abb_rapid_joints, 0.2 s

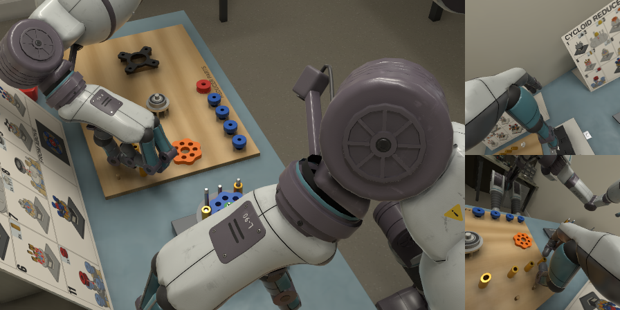R joints 124 41 -95 84 136 -88 -97, 706 -139 824, -12 12 -99, -70 69 17, 6, tips 24 39 133, 26 77 135, 9 54 88. L joints 111 56 -48 115 65 -97 47, 734 276 1047, 0 0 -100, -100 0 0, 119, tips 22 14 152, 30 -130 154, 6 -130 154. Torso joints 284. Camera 824 529 1538, -27 -65 -72, -93 37 1
T_ROB_R: MoveAbsJ [123.9,41.3,-95.1,83.6,136.0,-87.7,-96.9], vmax, fine, tool0;
T_ROB_R: g_MoveTo 6.0;
T_ROB_R: Set_thumb [24.3,38.8,133.2];
T_ROB_R: Set_index [26.4,76.7,135.0];
T_ROB_R: Set_middle [8.9,53.8,88.5];
T_ROB_L: MoveAbsJ [111.5,56.4,-47.9,114.9,64.9,-97.0,46.7], vmax, fine, tool0;
T_ROB_L: g_MoveTo 119.0;
T_ROB_L: Set_thumb [21.6,13.6,151.9];
T_ROB_L: Set_index [29.9,-129.6,153.6];
T_ROB_L: Set_middle [5.8,-130.1,154.5];
Set_torso [284.1];

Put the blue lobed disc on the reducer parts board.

T_ROB_R: g_MoveTo 5.7;
T_ROB_R: Set_thumb [24.2,39.0,133.1];
T_ROB_R: Set_index [26.2,76.4,134.9];
T_ROB_R: Set_middle [8.9,54.3,91.9];
